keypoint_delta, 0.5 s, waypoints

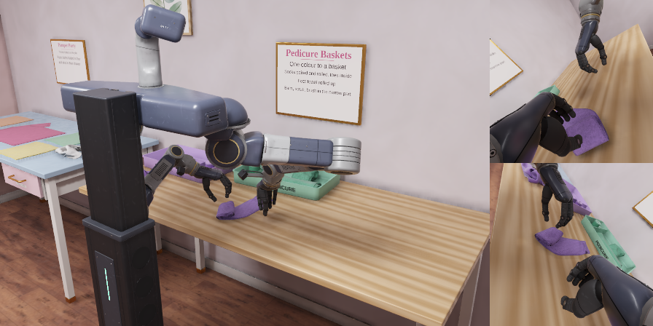R 52 663 1433, -1 100 0, -16 0 99, 28, tips 15 25 125, 21 68 125, 4 69 125, -13 69 121, -28 71 109. L -108 670 1574, 31 95 -2, -95 31 -3, 34, tips 15 -22 125, 21 -71 125, 4 -71 125, -13 -72 122, -27 -74 110. Base. Camera 751, -1 32 95, 100 2 0

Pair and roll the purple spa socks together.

R500500500501500495499500504t500500500i500500500m500500500l500500500 L489561498511501498517491492t500501500i500500501m500499500r500499500l500500500 B500500500
